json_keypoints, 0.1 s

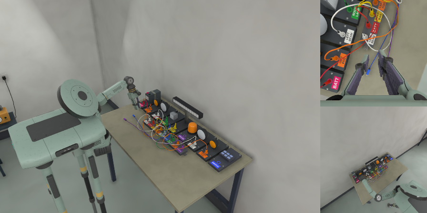R 702 296 157, 10 -30 -95, -96 -29 -1, 24. Base. Camera -176 -1238 1301, 49 68 -55, 80 -60 -1
{"arm": {"points": [689.9, 331.9, 270.5, 723.3, 302.7, 156.8, 680.7, 289.9, 156.3]}, "base": [0.0, 0.0, 0.000]}

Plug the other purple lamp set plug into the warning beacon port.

{"arm": {"points": [659.4, 351.9, 251.6, 686.1, 335.4, 133.6, 642.6, 326.4, 133.4]}}
